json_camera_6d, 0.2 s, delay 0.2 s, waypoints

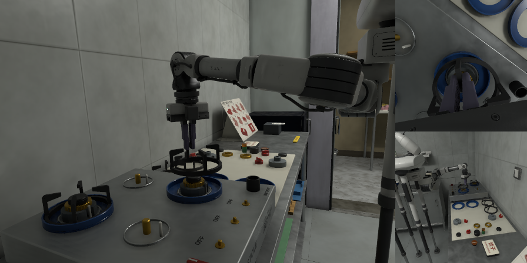R -24 39 718, 5 98 18, 93 -11 35, 7. Base. Camera 372, -5 -98 -18
{"arm": {"position": [-0.024, 0.039, 0.718], "rotation": [-0.360, -0.151, 0.921, 0.932, -0.106, 0.347], "gripper": 0.007}, "base": [0.000, 0.000, 0.000]}

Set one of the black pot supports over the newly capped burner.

{"arm": {"position": [-0.029, 0.038, 0.712], "rotation": [-0.329, -0.147, 0.933, 0.943, -0.099, 0.317], "gripper": 0.000}, "base": [0.000, 0.000, 0.000]}
